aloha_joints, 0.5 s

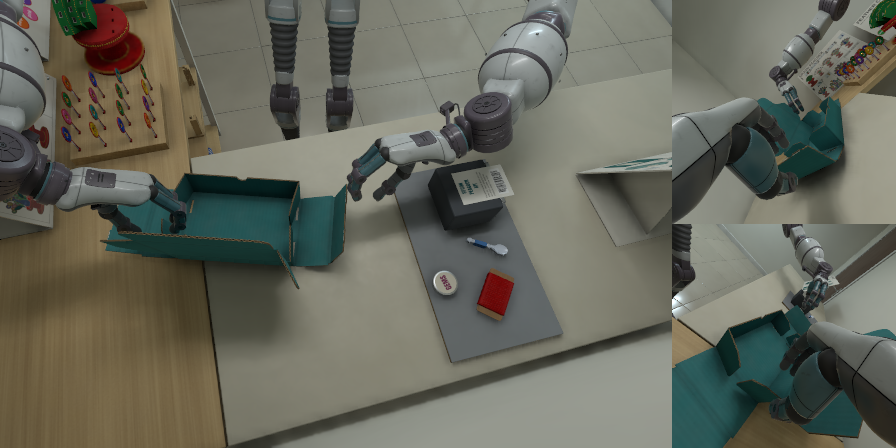R joints 68 44 -58 73 107 -75 -94, 750 -246 940, 20 14 -97, -29 95 8, 52, tips 21 22 153, 30 94 154, 6 94 154. L joints 33 49 -34 101 113 -37 -80, 655 153 940, 40 -49 -77, -18 79 -59, 43, tips 21 -26 153, 30 -90 155, 6 -90 154. Torso joints 546. Base. Camera 1036 75 1633, -40 2 -92, -4 100 4
[0.575, 0.854, -0.593, 1.766, 1.979, -0.641, -1.396, 0.36, 0.021, -0.026, 0.153, 0.030, -0.090, 0.155, 0.006, -0.090, 0.154, 1.190, 0.763, -1.012, 1.269, 1.866, -1.312, -1.644, 0.44, 0.021, 0.022, 0.153, 0.030, 0.094, 0.154, 0.006, 0.094, 0.154, 0.546, 0.000, 0.000, 0.000]

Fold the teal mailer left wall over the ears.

[0.744, 0.828, -0.708, 1.686, 1.907, -0.794, -1.309, 0.34, 0.021, -0.029, 0.153, 0.030, -0.087, 0.154, 0.006, -0.089, 0.154, 1.156, 0.767, -1.031, 1.252, 1.878, -1.271, -1.719, 0.36, 0.022, 0.027, 0.153, 0.030, 0.089, 0.154, 0.006, 0.089, 0.154, 0.547, 0.000, 0.000, 0.000]
